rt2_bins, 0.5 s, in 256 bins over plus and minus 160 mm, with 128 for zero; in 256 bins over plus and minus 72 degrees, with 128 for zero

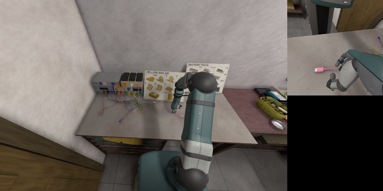R 502 -104 53, -1 -46 -89, -60 71 -37, 15, tips 18 26 106, 17 68 108, 7 44 74. Base. Camera 19 176 757, 68 3 -74, 4 -100 0

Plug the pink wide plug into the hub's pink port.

0 124 118 134 119 100 74 215 128 128 128 128 128 128 128 128 128 128 128 128
